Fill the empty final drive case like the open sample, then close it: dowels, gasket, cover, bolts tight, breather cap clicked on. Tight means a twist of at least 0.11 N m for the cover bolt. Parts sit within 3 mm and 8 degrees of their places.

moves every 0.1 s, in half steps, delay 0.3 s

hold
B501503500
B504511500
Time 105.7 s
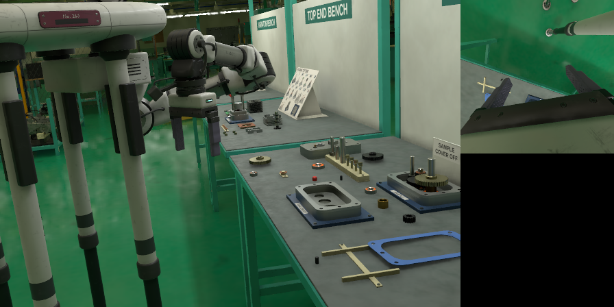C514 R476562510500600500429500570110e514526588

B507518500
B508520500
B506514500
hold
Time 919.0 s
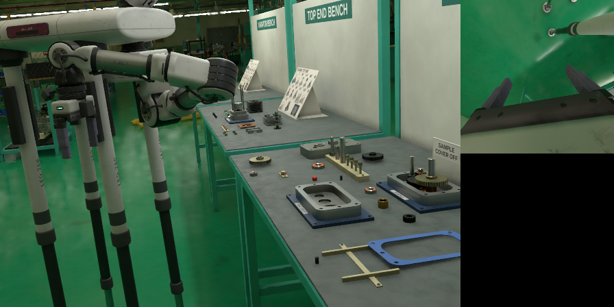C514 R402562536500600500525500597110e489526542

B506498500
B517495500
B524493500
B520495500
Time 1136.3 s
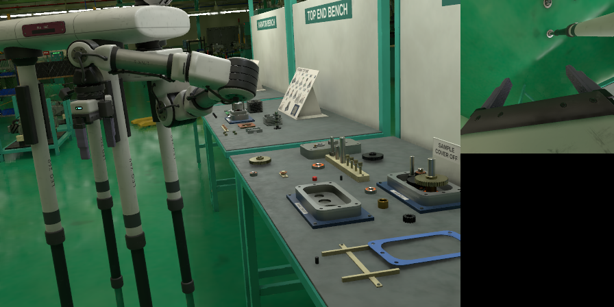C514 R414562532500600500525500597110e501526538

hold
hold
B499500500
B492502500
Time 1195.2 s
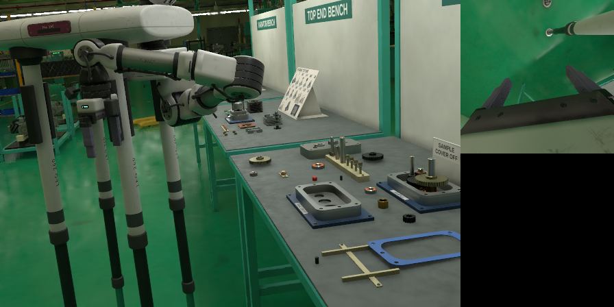C514 R417562533500600500525500597110e505526538

B479509500
B479509500
B488505500
hold
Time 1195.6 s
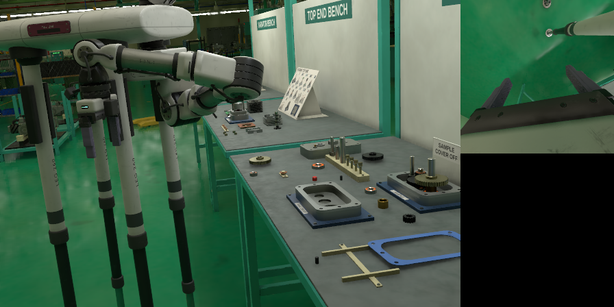C514 R416562534500600500525500597110e503526540

hold
hold
hold
hold
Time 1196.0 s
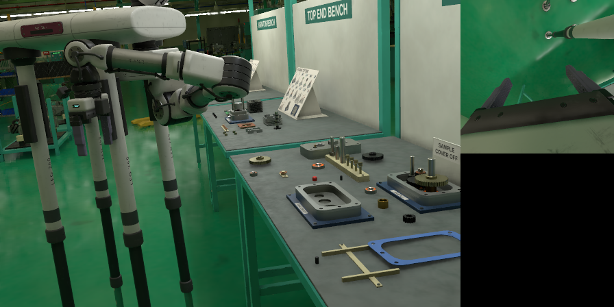C514 R411562539500600500525500597110e498526544

hold
hold
hold
B504499500
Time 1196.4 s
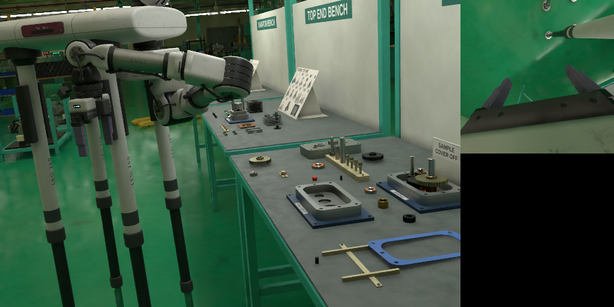C514 R411562538500600500525500597110e498526544

B513496500
B521494500
B521494500
hold
hold
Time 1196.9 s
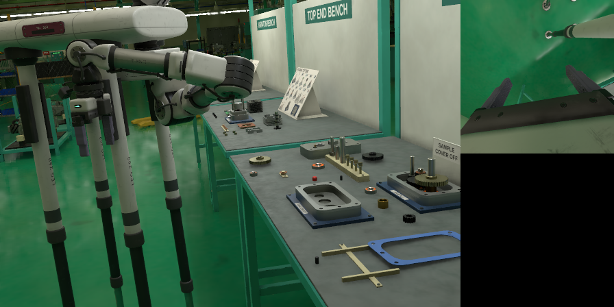C514 R414562537501600500525500597110e502526541

hold
hold
hold
hold
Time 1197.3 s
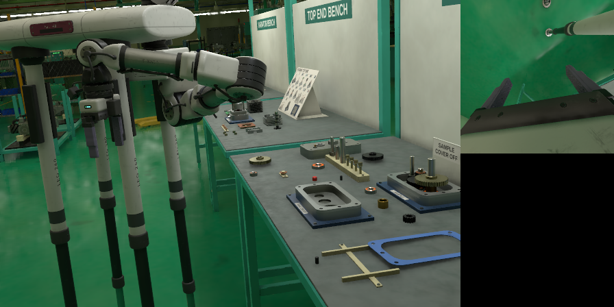C514 R418562534500600500525500597110e505526539

hold
B498500500
B490501500
B478501500
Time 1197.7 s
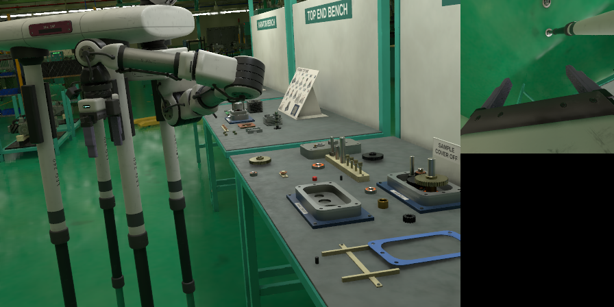C514 R418562534500600500525500597110e505526540

B470502500
B474502500
hold
hold
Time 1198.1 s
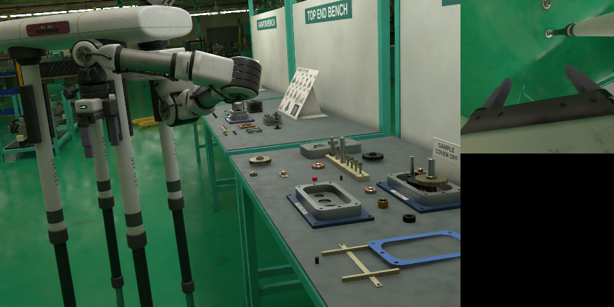C514 R412562536500600500525500597110e497526542

hold
hold
hold
hold
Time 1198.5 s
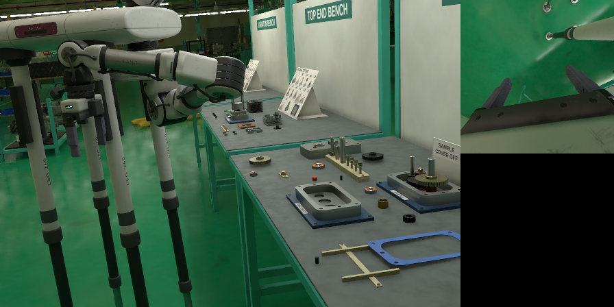C514 R408562538500600500525500597110e495526543

hold
hold
hold
B504498500
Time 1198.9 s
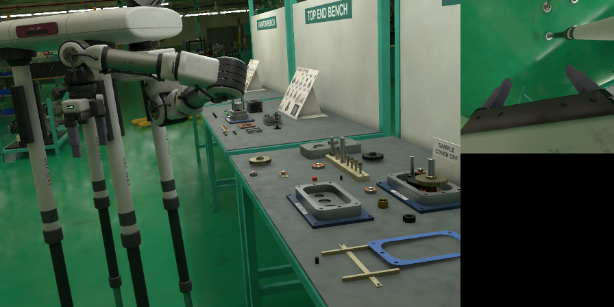C514 R408562538500600500525500597110e495526543

B512493500
B519489500
B518490500
hold
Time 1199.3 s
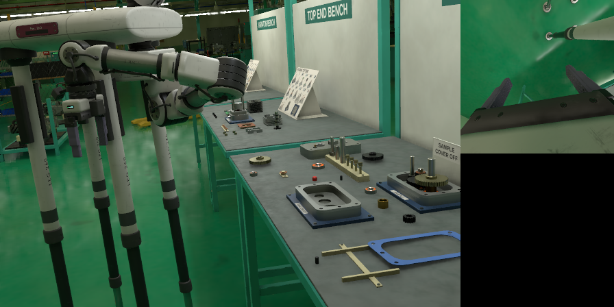C514 R408562538500600500525500597110e495526543

hold
hold
hold
hold
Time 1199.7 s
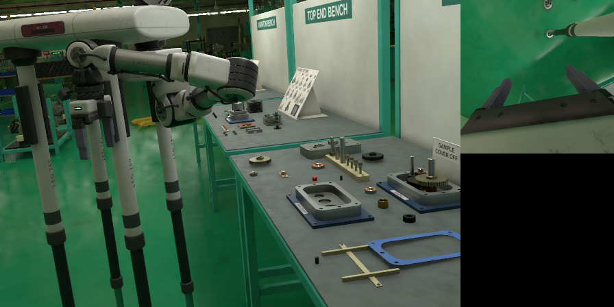C514 R414562532500600500525500597110e500526538

hold
hold
hold
hold
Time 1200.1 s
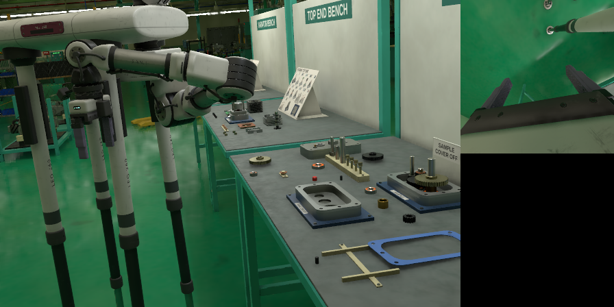C514 R413562532500600500525500597110e500526538

B495502500
B484505500
B477508500
B479507500
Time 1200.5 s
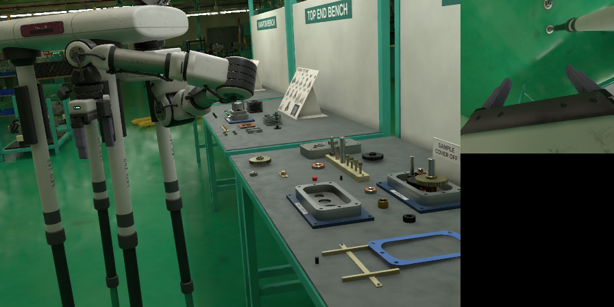C514 R413562533500600500525500597110e500526538

hold
hold
hold
hold
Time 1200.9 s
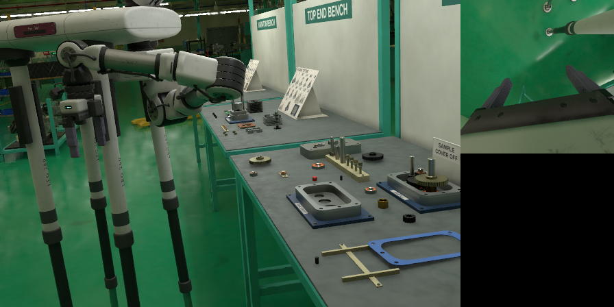C514 R405562538501600500525500597110e492526543

hold
hold
hold
hold
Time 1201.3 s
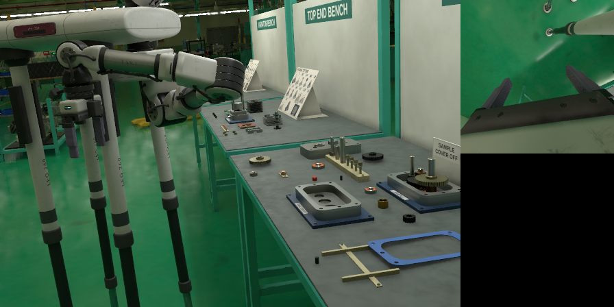C514 R406562537500600500525500597110e493526543

hold
B505498500
B515493500
B523489500
B521490500
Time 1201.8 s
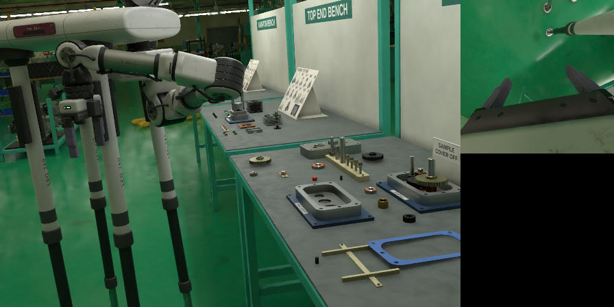C514 R406562537500600500525500597110e493526543

hold
hold
hold
hold
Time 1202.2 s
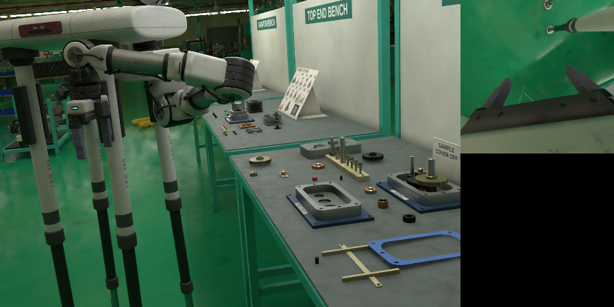C514 R413562531500600500525500597110e500526537

hold
hold
hold
hold
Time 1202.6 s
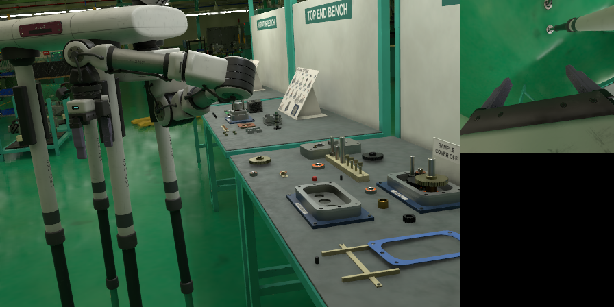C514 R413562532500600500525500597110e500526537

hold
B495503500
B486508500
B479511500
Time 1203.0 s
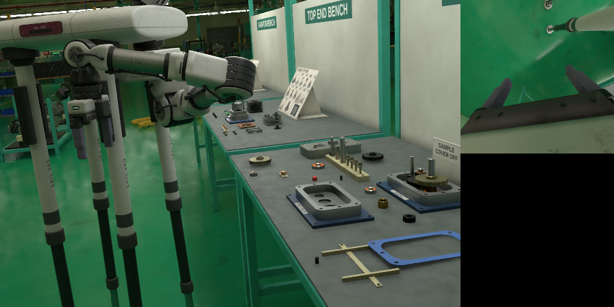C514 R412562532500600500525500597110e500526537

B481510500
hold
hold
hold
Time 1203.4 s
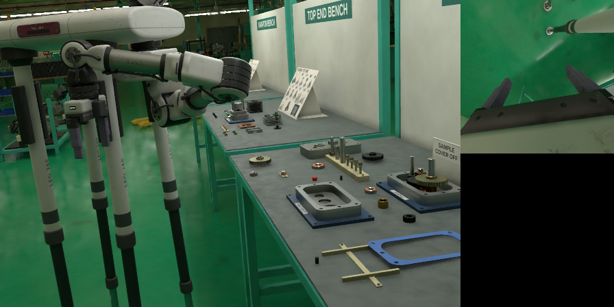C514 R408562536500600500525500597110e496526541

hold
hold
hold
hold
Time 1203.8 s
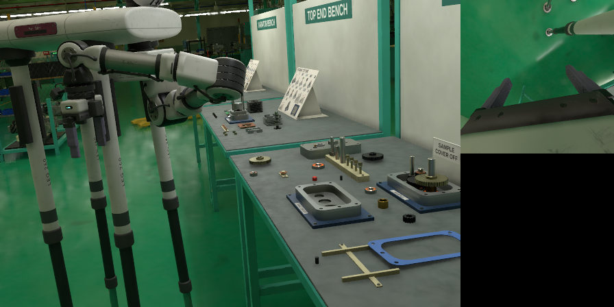C514 R407562537500600500525500597110e494526543

B502499500
B509496500
B519492500
B522490500
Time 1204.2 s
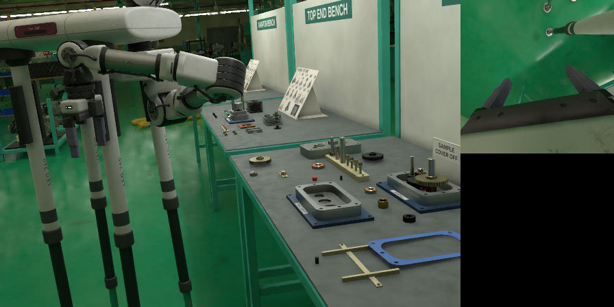C514 R407562537500600500525500597110e494526543

B514494500
hold
hold
hold
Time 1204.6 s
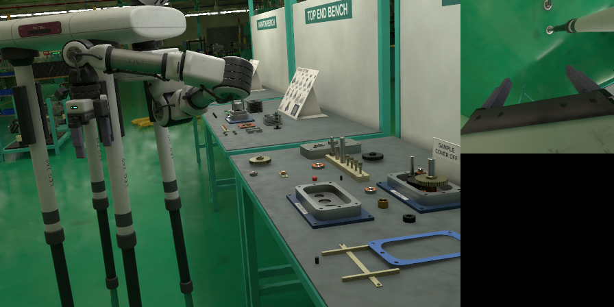C514 R412562533500600500525500597110e499526538

hold
hold
hold
hold
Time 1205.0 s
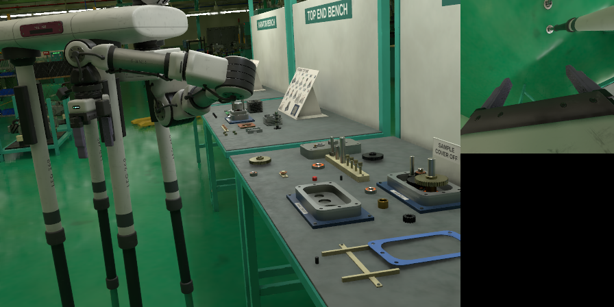C514 R413562532500600500525500597110e500526538

hold
B498501500
B489504500
B480508500
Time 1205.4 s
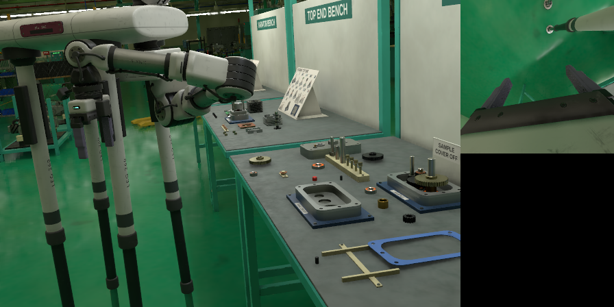C514 R413562532500600500525500597110e500526538

B478509500
B487505500
hold
hold
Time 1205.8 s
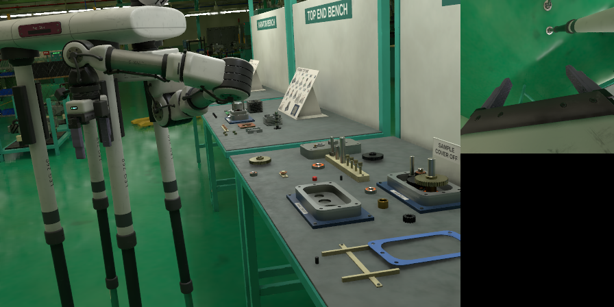C514 R408562536500600500525500597110e494526542

hold
hold
hold
hold
